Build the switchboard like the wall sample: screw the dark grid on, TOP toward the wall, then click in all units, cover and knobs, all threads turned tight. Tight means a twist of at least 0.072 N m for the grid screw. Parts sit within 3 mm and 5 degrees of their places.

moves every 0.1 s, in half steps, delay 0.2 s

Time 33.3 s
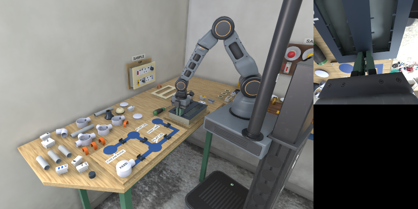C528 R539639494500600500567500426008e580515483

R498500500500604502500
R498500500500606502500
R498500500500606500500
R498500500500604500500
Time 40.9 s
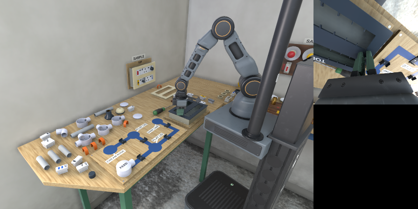C528 R539639494501600500493500400008e579515483

R498498502500604500500
R498498502500606500500
R498498502500606502500
R498498502500604502500
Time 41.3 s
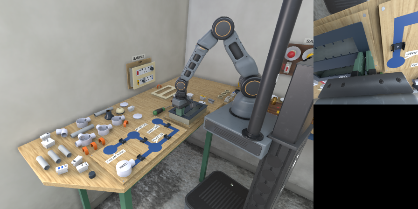C528 R539639494501600500417501444008e579515483

R498498502500604502500
R498498502500604502500
R498498502500604500500
R500498502500606500500
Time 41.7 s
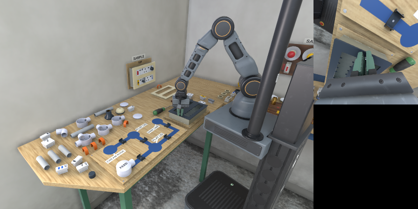C528 R539639494500600500400500510008e579515483

R500498502500606502500
R500498502500604502500
R500498502500604500500
R500498502500598500510
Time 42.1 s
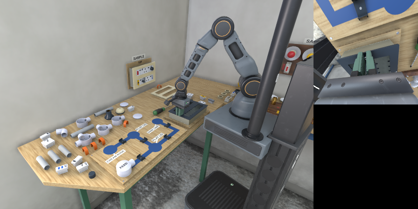C528 R539639494500600500446500584008e579515483

R500498502500568500508
R500498502500534500500
R500498500500514500500
hold
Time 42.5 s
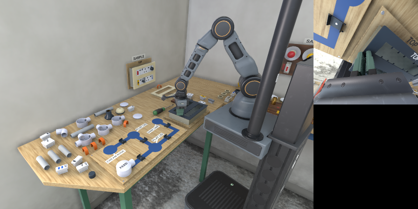C528 R539639494500600500496500600014e579515483

hold
hold
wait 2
R500500500500454500500
R500500502500410500500
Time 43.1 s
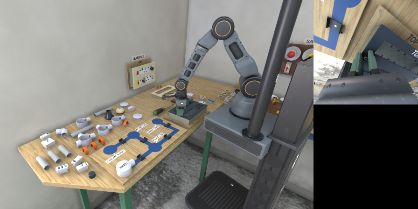C528 R539639494500600500497500600016e580515483

R500500502500398500500
R500500500500396500500
R500500500500394500500
R500500500500396500500
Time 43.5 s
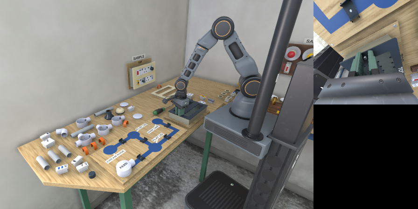C528 R539639494500600500439500579016e579515483

R500500500500396500500
R500500500500396500500
R500500500500396500500
R500500500500394500500
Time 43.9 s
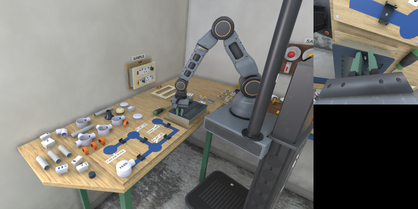C528 R539639494500600500400500501016e579515483

R500500500500394500500
R502500500500396500500
R502500500500396500500
R500500500500396500500
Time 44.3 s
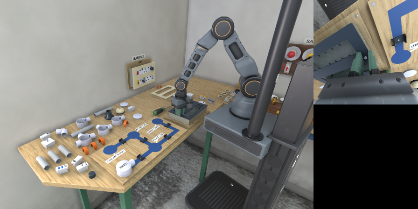C528 R539639494500600500430500428016e579515483

R500500500502396500500
R500500500502396500500
R500498500500396500500
R500500500500394500500
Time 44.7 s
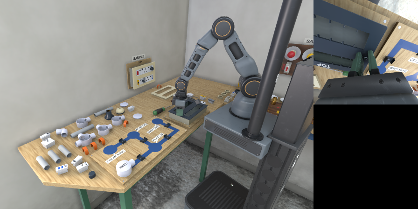C528 R539639494500600500503500400016e580515483

R500500500500394500500
R500500500500396498500
R500500502502396500500
R500500500500396500500
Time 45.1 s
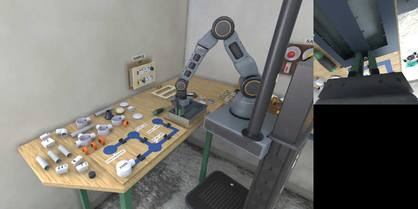C528 R539639494500600500574500433016e579515483

R500500500500396500500
R500500500500396500500
R500500500500396500500
R500500500500394500500
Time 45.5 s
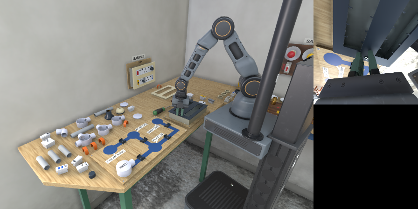C528 R539639494500600500600500506016e579515483

R500500500502394500500
R500498500502402500484
R500498500500432500500
R500500500500466500500
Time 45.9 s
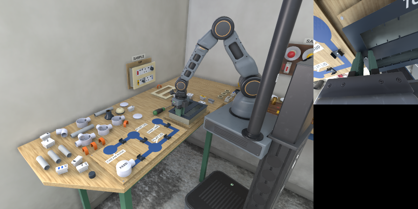C528 R539639494500600500572500569016e579515483

R500500502500488500500
R500500500
R500500500
hold
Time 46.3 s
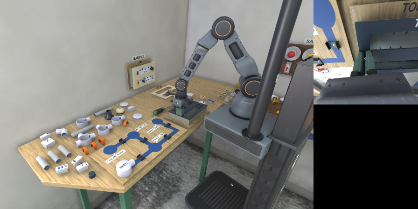C528 R539639494500600500553500585008e580515483

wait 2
R500500500500544500500
R500500500500590500500
R500500500500604500500
R500500500500604500500
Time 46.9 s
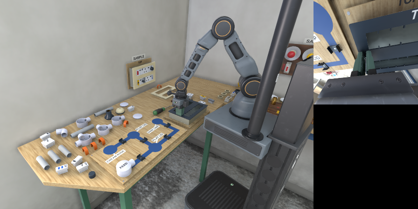C528 R539639494500600500579500562008e580515483

R500500500500604502500
R500500500500604502500
R500500500498604500500
R498500500498604500500
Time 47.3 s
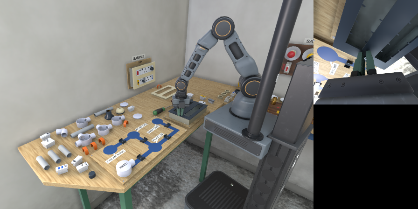C528 R539639494500600501599500487008e580515483

R498500500500604500500
R498500500500604500500
R498500500500606502500
R498500500500606502500
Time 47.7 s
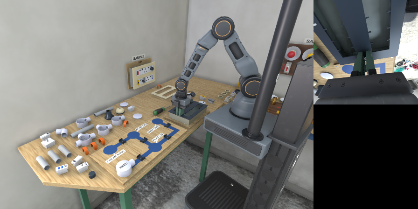C528 R539639494501600500560500420008e580515483

R498500500500604500500
R498500500500604500500
R498500500500604502500
R498500500500604502500
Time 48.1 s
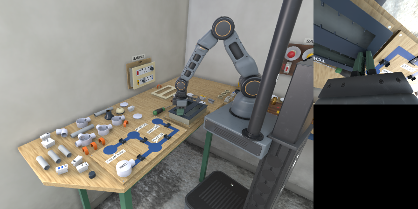C528 R539639494501600500484500401008e579515483

R498500502500604502500
R498500502500604500500
R498500502500606500500
R498500502500606502500
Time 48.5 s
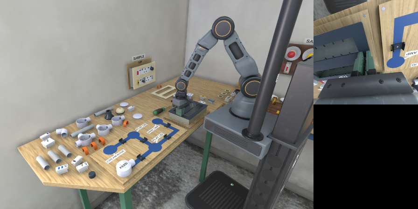C528 R539639494501600500418500443008e579515483

R498500502500604502500
R498500502500604502500
R498500502500604500500
R500500502500606500500
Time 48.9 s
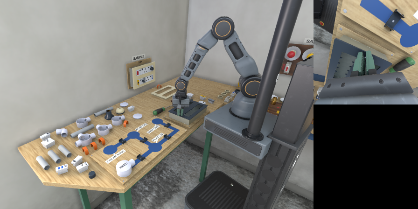C528 R539639494500600500400500509008e579515483

R500500502500606502500
R500500502500604502500
R500500502500604500500
R500500502500598500510
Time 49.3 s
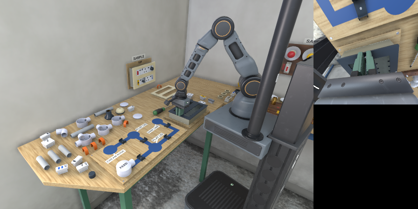C528 R539639494500600500446500584008e580515483

R500500502500568500508
R500498502500534500500
R502500500500512500500
hold
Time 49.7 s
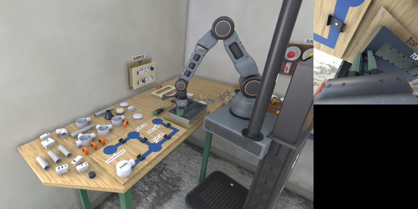C528 R539639494500600500495500600018e580515483

R500500500500500500500
hold
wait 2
R500500500500454500500
R500500500500408500500
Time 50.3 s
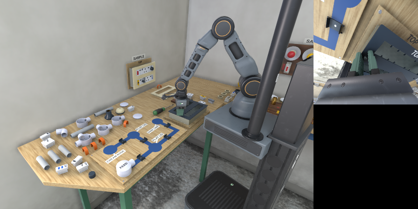C528 R539639494500600500497500600016e580515483

R500500500500394500500
R500500500500394500500
R500500500502394500500
R500500500502394500500
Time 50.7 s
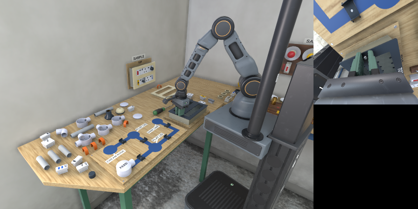C528 R539639494500600499429500571016e580515483

R500500500500392500500
R500500500500392498500
R500500500500394498500
R500500500500394500500
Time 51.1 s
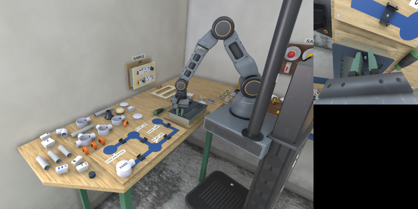C528 R539639494500600500400500507016e580515483

R500500500500394500500
R500498500500392500500
R500500500500392500500
R500500500500394500500
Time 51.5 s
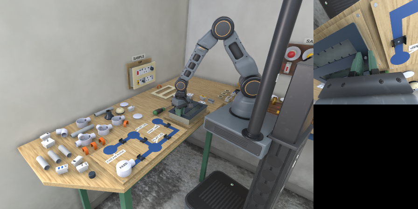C528 R539639494500600500434500425016e579515483

R500500500500394500500
R500500500500394500500
R500500502502392500500
R500500502502392500500
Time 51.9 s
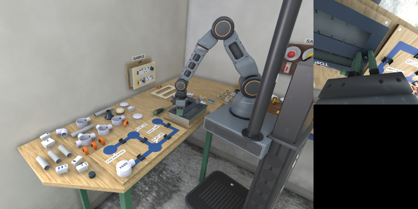C528 R539639494500600500500500400016e579515483

R500500500500394500500
R502500500500400500484
R502500500500430500500
R500500500500466500500
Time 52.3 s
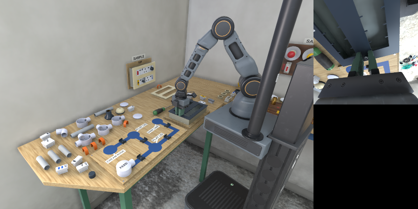C528 R539639494500600500578500438016e580515483

R500500500500488500500
hold
hold
hold
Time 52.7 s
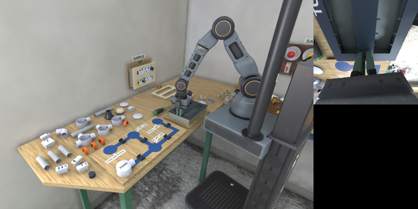C528 R539639494500600500587500451008e580515483

hold
R498500500500542500500
R498500500500584500500
R498500500500600500500
R498500500500602500500
R498500500500600500500
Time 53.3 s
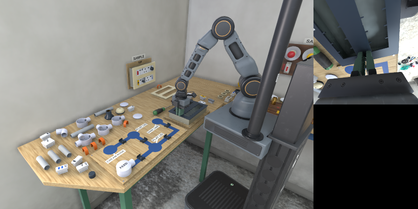C528 R539639494500600500552500415008e579515483

R498500500500600502500
R498498500500600502500
R498498500500600500500
R498498500500600500500
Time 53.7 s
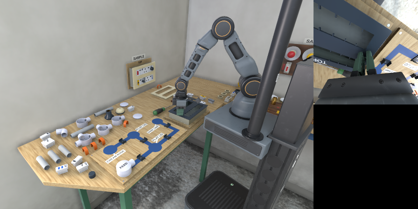C528 R539639494500600500479500402008e579515483

R498498502500600502500
R498498502500600502500
R498498502500600502500
R498498502500600502500
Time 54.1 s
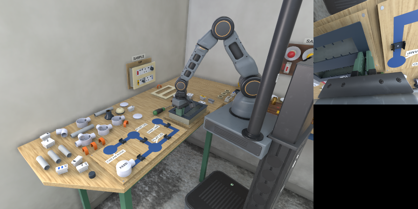C528 R539639494501600500417501444008e579515483

R498498502500600502500
R498498502500590502500
R498498502500576502500
R500498502500566500500
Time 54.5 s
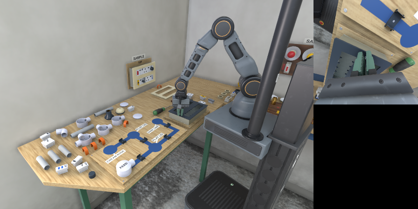C528 R539639494500600500401500515008e579515483

R500498502500558500500
R500498502500548500500
R500498500500538500500
R498498500500528500500
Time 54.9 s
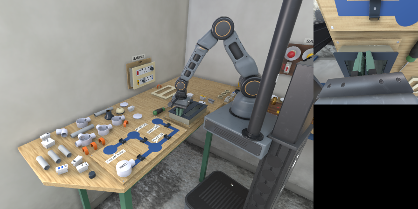C528 R539639494500600500415500552008e579515483

R498498500500522502500
hold
R498498500500504500500
hold
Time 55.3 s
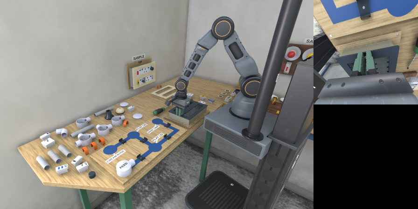C528 R539639494500600500427500568008e579515483

hold
R498498500500514500500
R498498500500528500500
R500498502500528502500
R500498502500522502500
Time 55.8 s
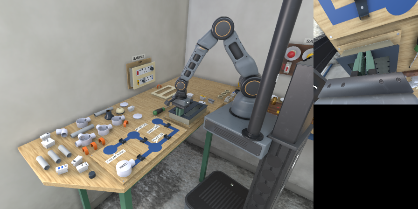C528 R539639494501600500433501574008e579515483

R500498502500516500500
R500498500500510500500
hold
hold
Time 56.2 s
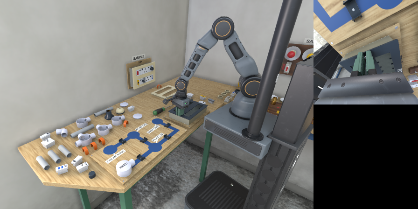C528 R539639494500600499445501583008e579515483

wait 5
R500496500500502500510
R500496500500502500508
hold
hold
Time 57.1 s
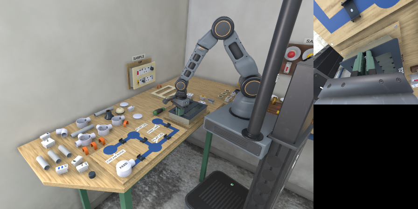C528 R539639494500600499446501584009e580515483

R500500500
hold
hold
hold
hold
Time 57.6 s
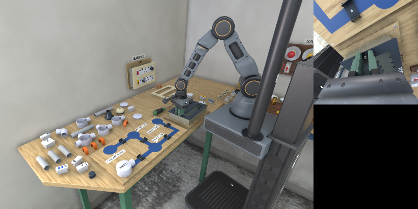C528 R539638494500600500446500584016e580515483

hold
R500502500
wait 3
R502500502500458500500
R502500502500416500500
R500500500500404500500
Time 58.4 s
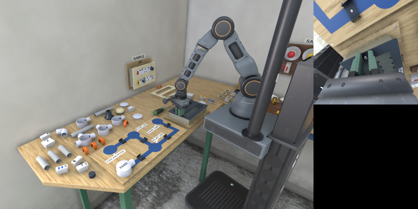C528 R539639494500600499446500584016e580515483

R500500500500402500500
R500500500500402500500
R500500500500402500500
R500500500500402500500
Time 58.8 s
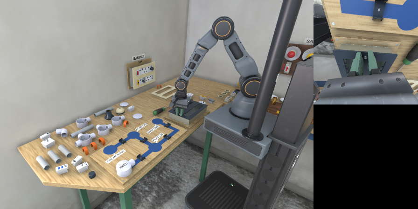C528 R539639494500600500402500522016e579515483

R500500500500408500484
R500500500500436500500
R500500500500468500500
R500500500500488500500
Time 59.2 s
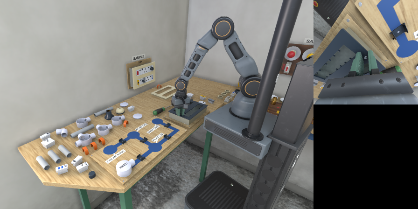C528 R539639494500600500411500454016e579515483

hold
hold
hold
hold
